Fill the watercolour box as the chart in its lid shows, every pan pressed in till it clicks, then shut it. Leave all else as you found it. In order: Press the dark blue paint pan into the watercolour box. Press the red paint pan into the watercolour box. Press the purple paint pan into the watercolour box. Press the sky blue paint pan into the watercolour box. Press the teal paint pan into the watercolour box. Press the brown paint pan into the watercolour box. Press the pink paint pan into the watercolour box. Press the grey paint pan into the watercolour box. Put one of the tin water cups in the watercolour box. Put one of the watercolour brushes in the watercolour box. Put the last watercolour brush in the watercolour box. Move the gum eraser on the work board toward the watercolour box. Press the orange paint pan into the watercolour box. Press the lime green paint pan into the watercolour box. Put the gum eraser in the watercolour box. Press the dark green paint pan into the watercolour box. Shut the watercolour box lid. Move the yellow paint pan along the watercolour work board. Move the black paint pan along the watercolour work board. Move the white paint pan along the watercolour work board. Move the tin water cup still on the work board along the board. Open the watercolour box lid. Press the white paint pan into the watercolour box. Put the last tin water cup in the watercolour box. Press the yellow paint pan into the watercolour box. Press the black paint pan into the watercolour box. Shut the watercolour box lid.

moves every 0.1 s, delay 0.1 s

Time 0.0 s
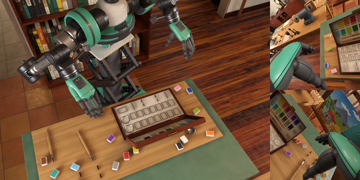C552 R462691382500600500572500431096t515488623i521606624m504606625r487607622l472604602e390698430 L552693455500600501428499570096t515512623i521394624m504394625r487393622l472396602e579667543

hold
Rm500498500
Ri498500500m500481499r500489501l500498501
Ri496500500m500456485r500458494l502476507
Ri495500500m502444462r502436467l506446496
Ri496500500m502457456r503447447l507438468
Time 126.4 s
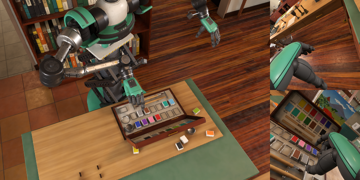C552 R508744413515596475539471413043t515507624i515587625m506543574r490540566l479539560e412687417 L605732518500600500428500569096t515512623i521394624m504394625r487393622l472396602e565687618

R477499449501498500500t499500500i500499500m500501500r500500501l500501500
R476499450501498501500t499500500i499500500r500500501l500500501
R476499450t500498500i500502500m500500501r500500501l500500501
R475500451501498500500
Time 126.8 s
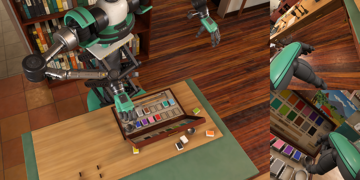C552 R498744391514596476541473413041t515509624i515585625m506544574r490540567l479539560e396689425 L605732518500600500428500569096t515512623i521394624m504394625r487393622l472396602e565687618

R474500452501498500500
R472500452501498501500
R470500453503496502500
R468500455504493503500
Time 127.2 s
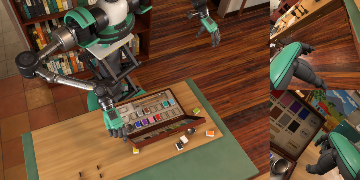C552 R487745371513597480546476414040t515509624i515585625m506543575r490540567l478539560e389690431 L605732518500600500428500569096t515512623i521394624m504394625r487393622l472396602e565687618

R466499456504492503500
R465499457504492504500
R464499459504491504500
R463500460504490505500
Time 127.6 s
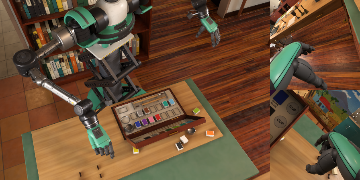C552 R472745353510599488557484419041t515509624i515585625m506543575r490540567l478539560e388689432 L605732518500600500428500569096t515512623i521394624m504394625r487393622l472396602e565687618

R462500460504490505500
R462500461505490505500
R462500461505490505500
R463504463505490504500e527494479
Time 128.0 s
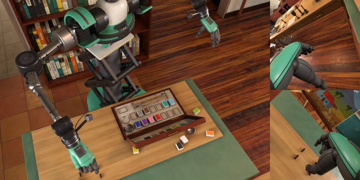C552 R456745336504600496568494427041t515509624i515585625m506543575r490540567l478539560e394689427 L605732518500600500428500569096t515512623i521394624m504394625r487393622l472396602e565687618

R467513467504491504500
R474517472502494503500
R485524485501496502500
R493520493
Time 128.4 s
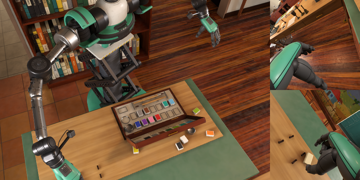C552 R445752326501600501576500435041t515509624i515585625m506543575r490540567l478539560e407689419 L606732518500600500428500569096t515512623i521394624m504394625r487393622l472396602e565687618

R497511498499500501500
R499503500
hold
hold
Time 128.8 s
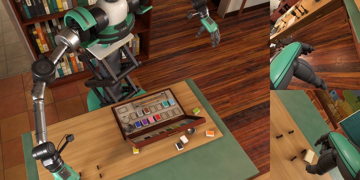C552 R445755325500600500576500435041t515509624i515585625m506543575r490540567l478539560e408690419 L605732518500600500428500569096t515512623i521394624m504394625r487393622l472396602e565687618

R499504499t500504500i500496500
R498509499t500505500i500495500
R498512499i500495500
R499511499t500504500i500495500
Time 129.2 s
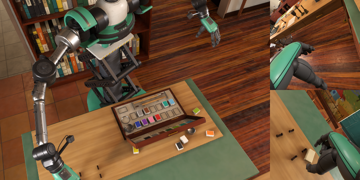C552 R444758325500600500576500435034t515513624i515581625m506543575r490540567l478539560e410691418 L605732518500600500428500569096t515512623i521394624m504394625r487393622l472396602e565687618

R499509500t500503500i500495500
R500506500t500503500i500495500
Rt500504500i500495500
R500500500t500504500i500495500
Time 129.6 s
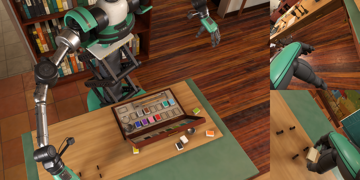C552 R444761325500600500576500435028t515516624i515575625m506543575r490540567l478539560e411693418 L605732518500600500428500569096t515512623i521394624m504394625r487393622l472396602e565687618

Rt500504500i500495500
R500498500t500504500i500495500
R500491500t500504500i500498500
R500481501i500497499r500500499
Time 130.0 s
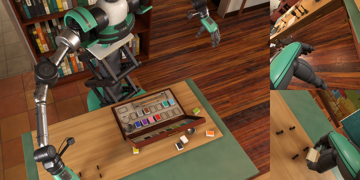C552 R444760325500600500576500435023t515519625i515571626m506543574r490540567l478539560e410692418 L605732518500600500428500569096t515512623i521394624m504394625r487393622l472396602e565687618

R502469506500499500500t501509498i501491498m500500497r500500497l501500498
R506462513500497500500t501514497i502486496l501500497
R511470523500492500500m500500497r500500497
R515485532500487500500t500514497i501485497m500500497r500500497l501500497
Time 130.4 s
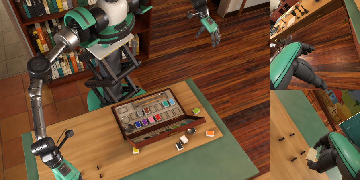C552 R447747330500600499579500439021t515521624i516570625m506543572r490540564l479539557e402688422 L605732518500600500428500569096t515512623i521394624m504394625r487393622l472396602e565687618

R519496540501485500500t501514497i501486497m500500497r500500497
R522499544501484499500m500500497r500500497l501500498
R523500547501484499500m500500497r500500497l500500498
R523500549501484500500
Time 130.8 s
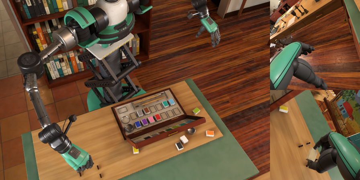C552 R455745347500600499591500457021t515521624i515570625m506543568r490540560l479539555e392688428 L605732518500600500428500569096t515512623i521394624m504394625r487393622l472396602e565687618

R524500549501485500500m500500497r500501497l500500498
R524501548501485500500
R524501548501485500500m500500497l500501498
R523501547501484500500e492505507 Le500499500
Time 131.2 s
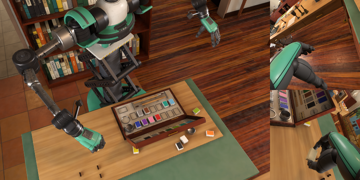C552 R465745368499600499598500478021t515521624i515570625m506543565r491540558l479539553e386689433 L605732518500600500428500569096t515512623i521394624m504394625r487393622l472396602e565687618

R520503542501483499500m500501498r499501499
R517507535501483499500
R515521530502488500500m500502499l500501499
R513532525501494500500r500501499
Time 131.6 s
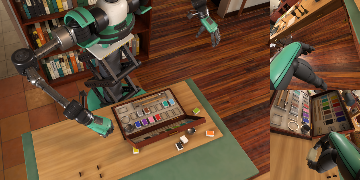C552 R472749383500600499600500499021t515521624i515570625m506545563r490541557l478540552e385690434 L605732518500600500428500569096t515512623i521394624m504394625r487393622l472396602e565687618

R507533516
R502525507
R500515502
R500508500500499500500
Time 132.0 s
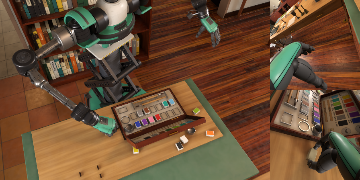C552 R474760387500600500600500501022t515521624i515570625m506545563r490542556l478541551e386691434 L605732518500600500428500569096t515512623i521394624m504394625r487393622l472396602e565687618

R500504500
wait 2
R500500500t500507499i501493499r500501500
Rt500499500i500499500r500500499
R500499500i500501500r500499500
R500498500t500499500i500502500r500499500
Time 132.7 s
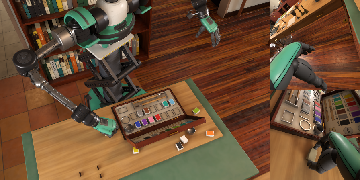C552 R474761388500600500600500502024t515519624i515571625m506545563r490542556l478541551e386691433 L605732518500600500428500569096t515512623i521394624m504394625r487393622l472396602e565687618

Rt500499500i500502500
R500497500t500498500i500502500r500501500
R500492500t500492500i500509500m500499504r500499502l500500502
R500484501t500493500m500498507r500499506l500499503
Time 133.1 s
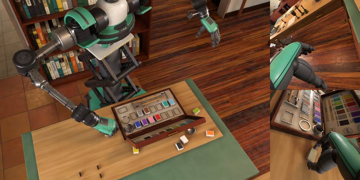C552 R474759387500600500600500502028t515517624i515575625m506545563r490542556l478541551e386691434 L605732518500600500428500569096t515512623i521394624m504394625r487393622l472396602e565687618

R498474505500501500500t500495500m500498507r500499505l501498506
R496468510501503500500m500499507l500499504
R493475516501508500500m500500505r500501504l500500503e484506518 Le500499500
R490486522500513500500l500500503
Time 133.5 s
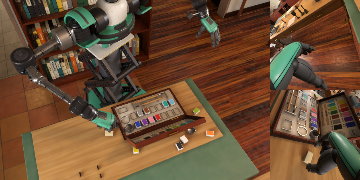C552 R473748391500600500600500496036t515512624i515582625m506543572r490541562l478540557e381691438 L606732518500600500428500569096t515512623i521394624m504394625r487393622l472396602e565687618

R489494526500515500500l501500502
R488498527500515500500m500500501r500500502
R491499523500511500500l500500501
R494499516500507500500r500499501
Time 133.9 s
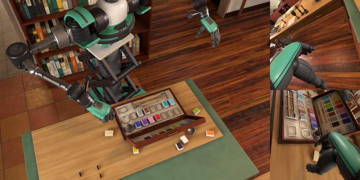C552 R468747402500600499597500476036t515511624i515582625m506543574r490541565l479540559e373693450 L605732518500600500428500569096t515512623i521394624m504394625r487393622l472396602e565686618

R497500508501503500500
hold
hold
R500500499500500500500
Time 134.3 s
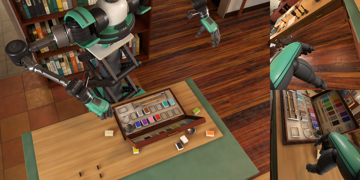C552 R467747404500600500596500474036t515511624i515582625m506543574r490540566l478539559e372693452 L605732518500600500428500569096t515512623i521394624m504394625r487393622l472396602e565686618

B500500501
B503498511
B509495528
B513492543
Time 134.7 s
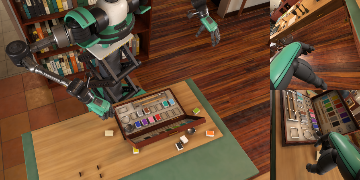C552 R472746403501600500597499477036t515511624i515582625m506543574r490540566l478539559e376693447 L606731522500600499425500566096t515512623i521394624m504394625r487393622l472396602e563686620

B514492547
B513493541
B508496525
hold
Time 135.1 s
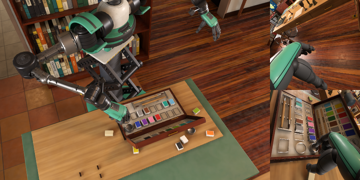C552 R489747398500600501599500488036t515511624i515582625m506543574r490540566l478539559e388693432 L609732531500600500418500558096t515512623i521394624m504394625r487393622l472396602e554686624

hold
hold
hold
hold
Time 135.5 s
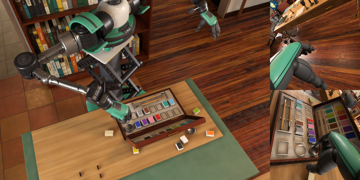C552 R489747398500600500599500488036t515511624i515582625m506543574r490540566l478539559e388693432 L609732532500600500418500558096t515512623i521394624m504394625r487393622l472396602e554686625

hold
hold
R501499501
R509499504499500500500
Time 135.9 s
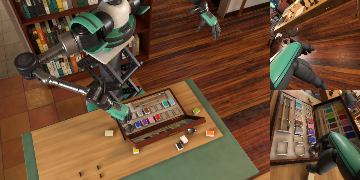C552 R490747398500600500599500488036t515511624i515582625m506543574r490540566l478539559e388693431 L609732532500600500418500558096t515512623i521394624m504394625r487393622l472396602e554686625

R520499507497500500500
R534499513494500501500
R545499518493499501500
R551498521492499501500
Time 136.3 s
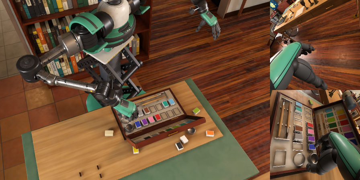C552 R502747403499600493599500489036t515511624i515582625m506543574r490540566l478539559e396691422 L609732532500600500418500558096t515512623i521394624m504394625r487393622l472396602e554686625

R553498521492500500500
R553498521492500500500
R552498520491500500500
R552497520491500500500e562492475
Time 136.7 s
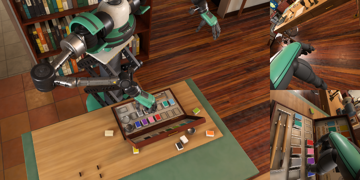C552 R524746411498598482599500489036t515511624i515582625m506543574r490540566l478539559e417688408 L609732532500600500418500558096t515512623i521394624m504394625r487393622l472396602e554686624

R552498521492500500500e566491481
R552498520491499501500
R552499521491499501500
R552498520491500500500
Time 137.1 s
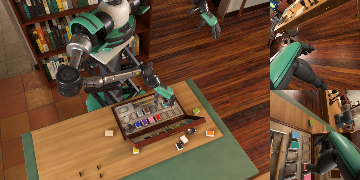C552 R546745420497595470600500490036t515511624i515582625m506543574r490540566l478539559e446685402 L609732532500600500418500558096t515512623i521394624m504394625r487393622l472396602e554687624

R553498518491500500500e566495507
R554498512490499501500e564495513
R554499504489499501500e558498517
R551499492492499500500e545500517
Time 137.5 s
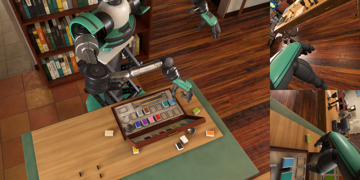C552 R568745425495590457600501491036t515511624i515582625m506543574r490540566l478539559e472684407 L609732532500600500418500558096t515512623i521394624m504394625r487393622l472396602e554687624

R547499479496500500500e533502515
R539499465e522503511
R532500456e515505508
R526500449e510505506
